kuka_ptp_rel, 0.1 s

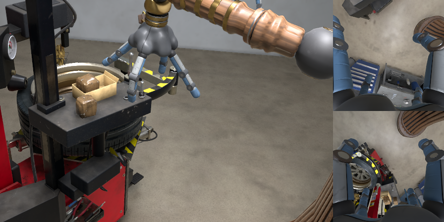R joints 42 111 -74 110 115 -97 -17, 578 -111 336, 0 0 -100, 0 100 0, 195, tips 0 -110 179, 109 0 179, 0 109 179, -109 0 179. L joints 71 106 -84 88 -75 92 -77, 682 540 282, 6 -1 -100, -10 -100 1, 166, tips 0 94 179, 141 0 162, 0 -92 179, -146 0 157. Torso joints 607. Camera 346 1482 844, 23 -80 -55, -94 -33 8

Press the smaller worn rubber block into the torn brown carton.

R: PTP_REL {A1 0.02, A2 0.03, A3 0.04, A4 0.08, A5 0.03, A6 0.01, A7 0.07}
L: PTP_REL {A1 -1.45, A2 -1.29, A3 -0.35, A4 -0.79, A5 -1.24, A6 -1.89, A7 -1.23}
L: GRIP(152.2)
L: SET_thumb({thumb_x 0.0, thumb_y -2.3, thumb_z 0.1})
L: SET_middle({middle_x 0.0, middle_y 3.6, middle_z 0.0})
